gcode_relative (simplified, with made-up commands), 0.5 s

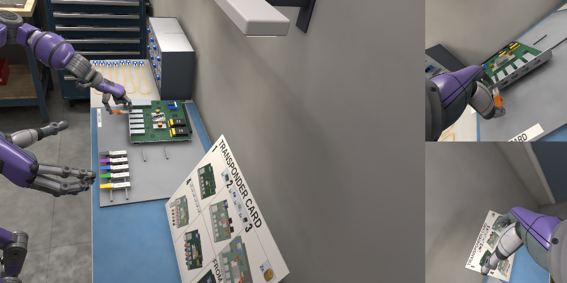R 420 -356 414, 86 43 -26, 35 -89 -30, 96, tips 15 -12 123, 21 106 124, 4 106 125, -13 107 122. L 515 319 48, 12 -1 -99, -99 4 -12, 34, tips 15 -18 124, 15 -91 124, 7 -43 69, -10 -41 61. Base. Camera 487 -845 815, 28 74 -61, 96 -27 11

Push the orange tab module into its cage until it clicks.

T2 G91 G1 X-0.1 Y0.4 Z0.1 A0.0 B0.0 C0.0 S25.5
T2 M100 (thumb) -6.6 61.5 31.3
T2 M100 (index) -8.2 -46.1 29.4
T2 M100 (middle) 0.0 -0.1 5.4
T2 M100 (ring) 0.0 0.0 5.4
